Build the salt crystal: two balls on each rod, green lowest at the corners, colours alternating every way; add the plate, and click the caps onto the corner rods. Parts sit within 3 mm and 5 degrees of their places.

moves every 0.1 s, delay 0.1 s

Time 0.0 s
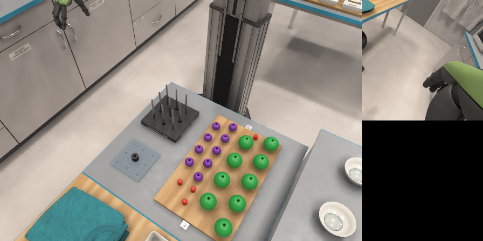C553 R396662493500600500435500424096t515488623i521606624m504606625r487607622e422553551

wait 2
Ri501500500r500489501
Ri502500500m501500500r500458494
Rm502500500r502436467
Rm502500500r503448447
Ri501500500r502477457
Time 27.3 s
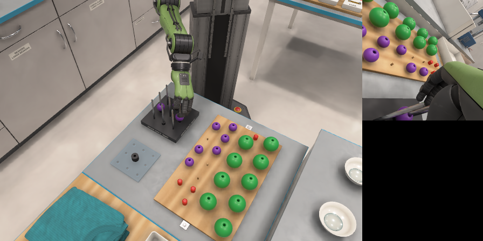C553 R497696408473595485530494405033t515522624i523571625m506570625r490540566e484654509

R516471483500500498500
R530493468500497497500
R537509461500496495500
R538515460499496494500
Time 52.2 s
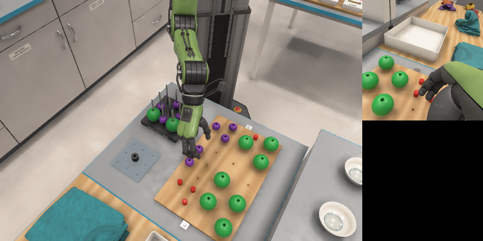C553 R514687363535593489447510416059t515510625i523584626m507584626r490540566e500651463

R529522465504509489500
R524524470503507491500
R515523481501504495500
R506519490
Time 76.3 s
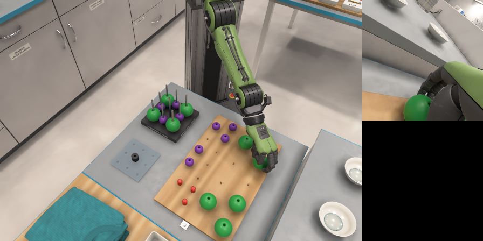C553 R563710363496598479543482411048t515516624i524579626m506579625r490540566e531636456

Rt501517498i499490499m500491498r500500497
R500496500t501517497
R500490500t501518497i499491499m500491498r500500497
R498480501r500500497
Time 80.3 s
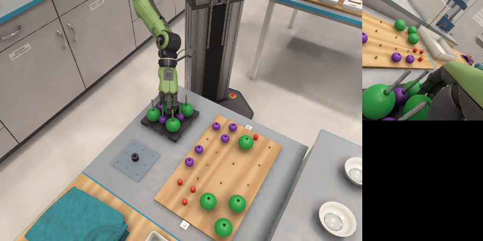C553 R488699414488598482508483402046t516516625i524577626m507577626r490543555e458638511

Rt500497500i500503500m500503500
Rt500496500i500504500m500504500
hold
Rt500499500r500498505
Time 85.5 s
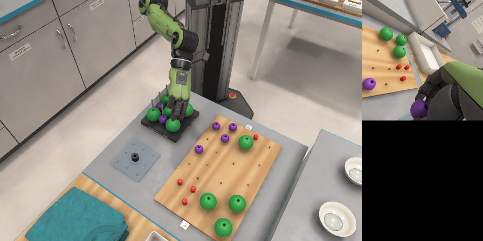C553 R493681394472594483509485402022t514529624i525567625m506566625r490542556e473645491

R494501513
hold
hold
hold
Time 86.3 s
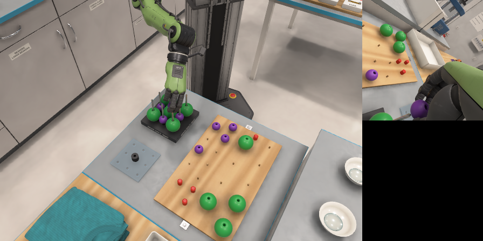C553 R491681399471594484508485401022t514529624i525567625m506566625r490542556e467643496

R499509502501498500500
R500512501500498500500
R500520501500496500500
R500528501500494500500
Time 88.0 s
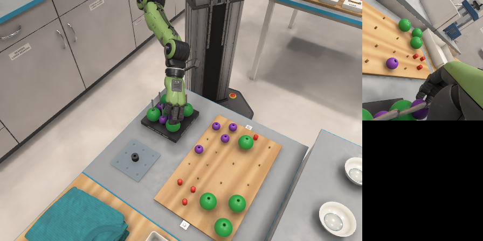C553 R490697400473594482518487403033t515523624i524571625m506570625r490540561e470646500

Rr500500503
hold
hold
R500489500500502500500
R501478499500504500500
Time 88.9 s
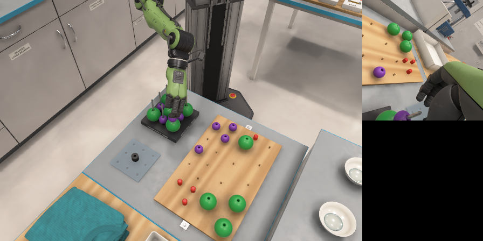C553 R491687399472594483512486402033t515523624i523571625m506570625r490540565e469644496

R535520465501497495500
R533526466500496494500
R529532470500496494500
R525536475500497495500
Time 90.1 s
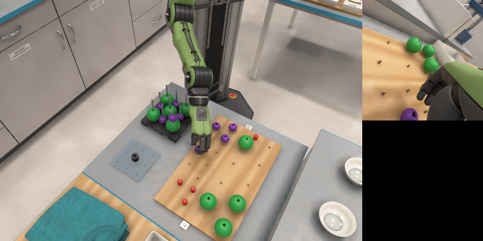C553 R513705376485597483516486402038t515520624i524573625m506573625r490540566e498650478

R500516502501499500500
R500513500t500505500i500496500m500496500
R500509500t500512500i500488500m500488500
Rt500506500i500494500m500494500
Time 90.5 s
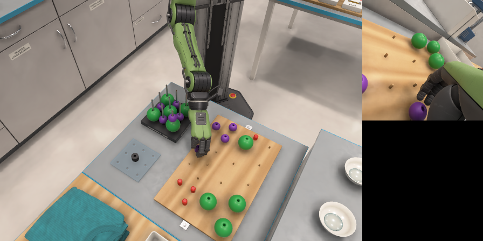C553 R513711377485598484517487402037t515521624i524572625m506573625r490540566e499650478

Rt501506499m500498499r500500499
Rt502511497i499497498m500498498r500500497
Rt502517495i499493497m500495497
R500499500t502515496i499492498m500494498r500500497
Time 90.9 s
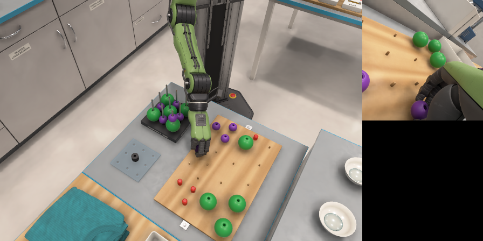C553 R513712377485598484517487402026t515527624i524568626m506567625r490540566e499650478

R500492500t501515496i499490498m500493498r500500497
R500482501500501500500
R496469506500503500500r500500497
R491459512500504500500r500501497
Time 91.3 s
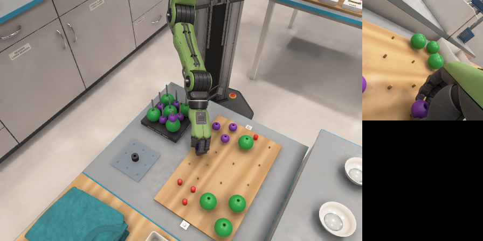C553 R513709377485598484516486402023t515529624i524567625m507566624r490540561e498650478

R486456520500506500500
R482460527500507500500r500501497
R478465532500508500500
R476470535500509500500
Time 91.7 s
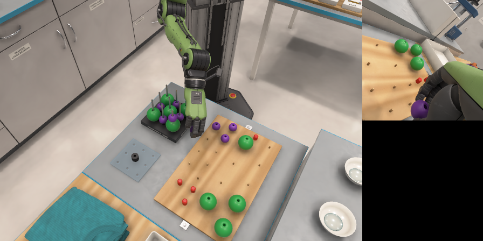C553 R508691385484597485508486401023t514529624i524567625m507566625r490541558e488650486

R475475538501509500500t502515496r500501499
R473479540501509501500
R472485541500508501500
R473493539500507500500
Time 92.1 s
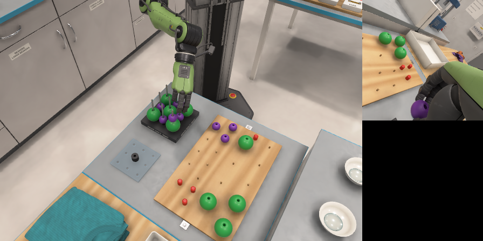C553 R497680401482597487496486401023t515529624i524567625m507566624r490542556e470645496

R480503530
R488510518501501500500
R495509507
R499505502501500500500
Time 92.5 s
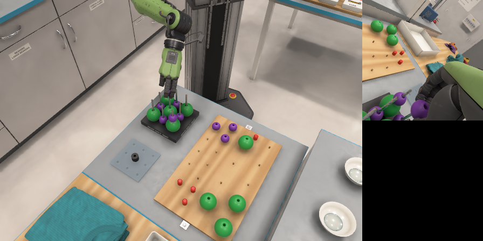C553 R488680414481598488490486402023t515529624i524567625m507566624r490542556e456635504

R501501500
hold
hold
hold
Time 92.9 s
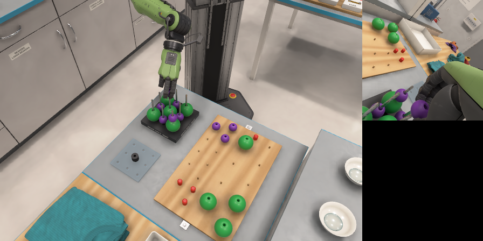C553 R488681414481598489490487401023t515529624i524567625m507566624r490542556e456635505

hold
R501500499
hold
hold
hold
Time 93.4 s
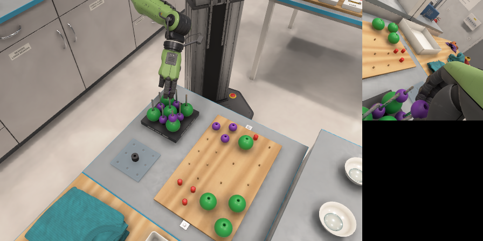C553 R488681414481598489490487401023t515529624i524567625m507566624r490542556e456635504

R499501501500499500500
R499503502500498500500
R499505502499497500500
R499506502499497500500
R500508501500496500500
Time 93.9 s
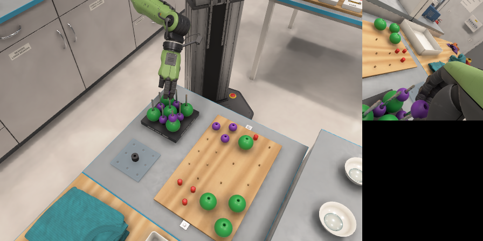C553 R488682414482598488492486401023t515529624i524567625m507566624r490542556e455635505

R500512500500495500500
R500521500500494500500
R500527500500493500500
R500526501500493500500
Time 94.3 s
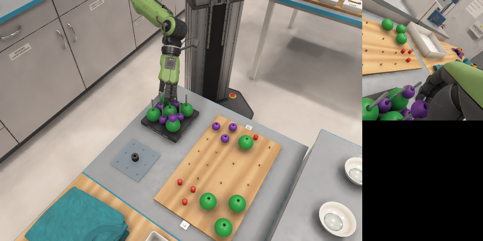C553 R488688414482597486500486401023t515529624i524567625m507566625r490542556e456635507

R500521501500495500500t502511497i499493498m500496499r500501500
R500512500500497500500t501504499i500498499m500499499
R500504500t500499500i500501500m500501500r500499500
Rt500498500i500502500m500502500r500499500
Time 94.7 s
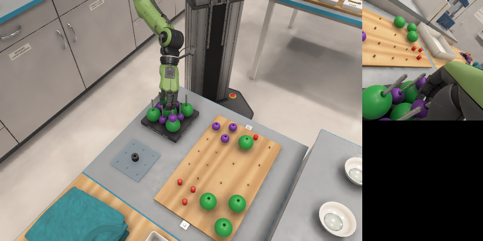C553 R488697414483597485507486401024t515528624i524568625m507567625r490543556e459638510

Rt500497500i500503500m500503500
hold
Rm500501500
Rt500498500i499500500r500499504
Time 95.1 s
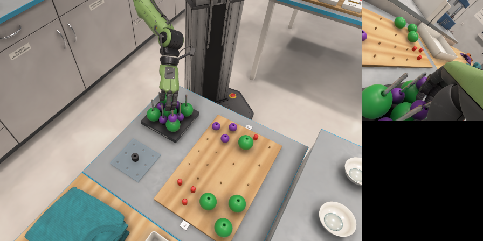C553 R488697414484597485507486401030t515525624i524571625m507570625r490542556e459638510

Rm500501500r500499505
Rr500499505
Rt500499500r500499506
hold
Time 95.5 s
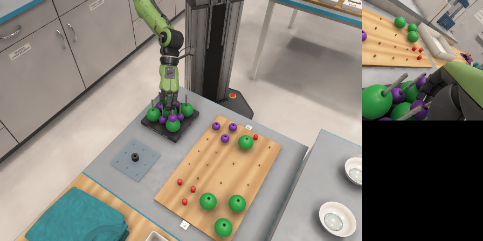C553 R488697414484597485507486401032t515524624i523571625m507570625r490541560e459638510

Rr500500504
R500498500
R500490500500502500500
R501480500500505500500
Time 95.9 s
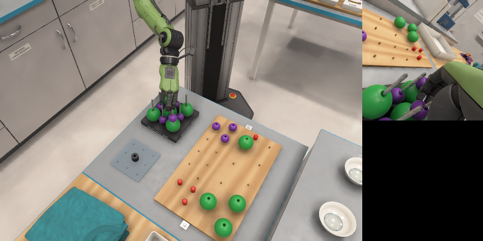C553 R488696414483597485507486401033t515523624i523571625m507571625r490540566e459638510

R504466498500509500500
R509460495500511500500t500497500i500502500m500503500
R524473487501507499500
R539491478502501497500
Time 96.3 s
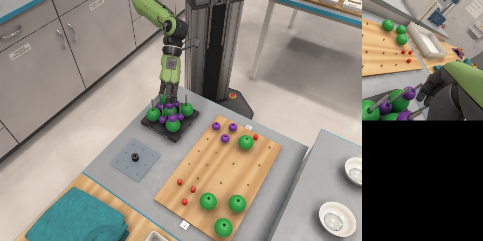C553 R489684414482598487496486401033t515523624i523571625m507571625r490540566e457636506

R547504473503498495500
R548509473504497494500
R547512474504497493500
R545515475504496493500
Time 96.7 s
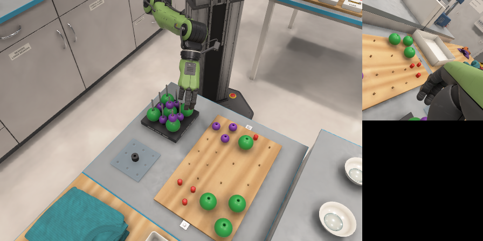C553 R507684404489599491496491401038t515521624i523573625m507574625r490540566e479650497

R543519476504496493500
R542523476504497493500
R538529478503497494500
R533533482502497495500
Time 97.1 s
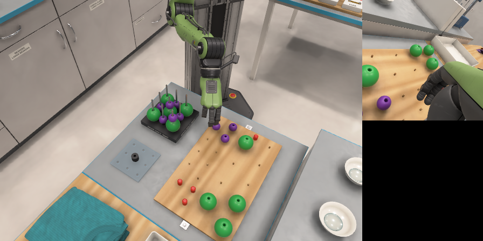C553 R524690394498600497500497400038t515521624i523573625m507574625r490540566e500654487

R521531489501498496500
R510525494501499498500
R503514498
hold
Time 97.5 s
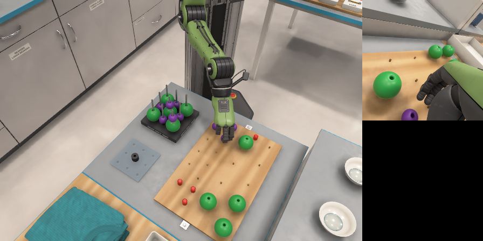C553 R536704387504600501503500400038t515521624i523573625m507574625r490540566e509653481

hold
hold
hold
R499507501499500500500
R499513502499499500500
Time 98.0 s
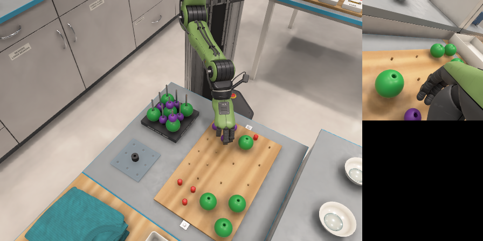C553 R537706387504600501504500400038t515521624i523573625m507574625r490540566e510653481

R499515502
R500513500t500504500i500496500m500497500
R500509500t500512500i500489500m500489500
Ri500489500
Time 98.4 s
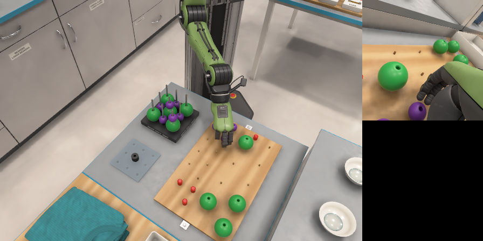C553 R536711388505600500505500400037t515521624i523572625m507573625r490540566e510653482

R500501500t501501500i500499500m499500500
Rt502506498i499498498m499501499r500500499
Rt502513496i499496498m499498498r500500497
R500498500t502515496i499493498m500495498
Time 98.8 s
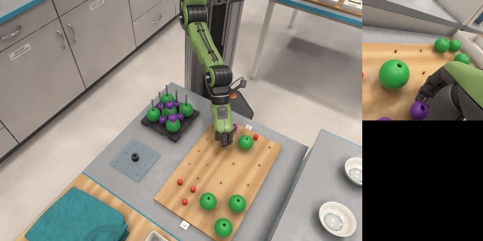C553 R536712388505600500505500400027t515526624i524568625m506568625r490540566e510653482

R500490500t501515496i499490498m500494498r500500497
R499480500500501500500m500494498r500500497
R493466502501505499500
R486456505501510497500r500500497
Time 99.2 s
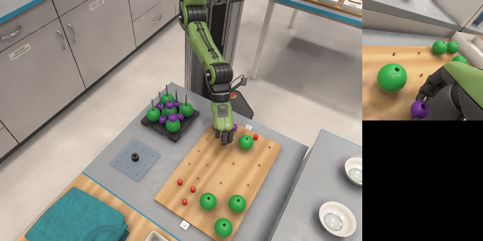C553 R536708388505600500504499400024t515529624i524568625m506567624r490541562e509653482

R478457508502515496500r500501497
R472465510503518496500
R470474510503519497500t502514496r500501497
R470480510503519497500
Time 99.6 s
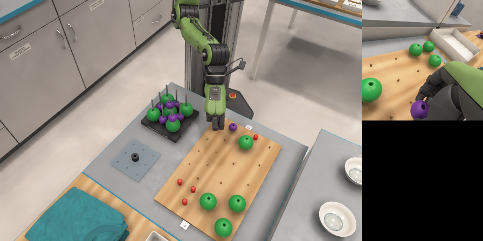C553 R528691391509600500484502401023t514529624i524567625m506567624r490541558e501653484

R470485510503519498500
R471487509503519498500r500501499
R472490510502519499500
R473491510502519499500
